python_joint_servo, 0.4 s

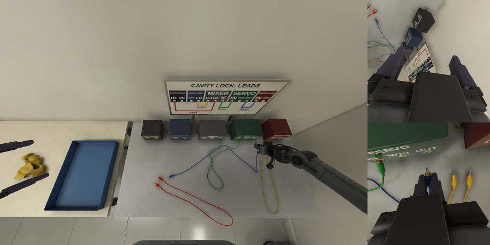R joints 19 75 -58 94 -25 -18 89, 435 -491 73, 44 1 -90, 2 -100 0, 13. L joints 87 129 -56 142 -67 31 -131, 277 430 509, 54 -28 -79, 82 40 42, 94. Torso joints 640. Base. Head 0 64. Camera 222 0 872, 44 0 -90, 0 -100 0
right.servo_j([0.328, 1.314, -1.013, 1.640, -0.435, -0.308, 1.545])
right.gripper.move(0.013)
left.servo_j([1.527, 2.258, -0.985, 2.479, -1.168, 0.546, -2.285])
left.gripper.move(0.094)
torso.move(0.640)
base.move(0.000, 0.000, 0.000)
head.move(0.000, 1.118)

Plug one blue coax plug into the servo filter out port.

right.servo_j([0.373, 1.239, -1.028, 1.536, -0.448, -0.300, 1.521])
right.gripper.move(0.000)
head.move(0.002, 1.118)
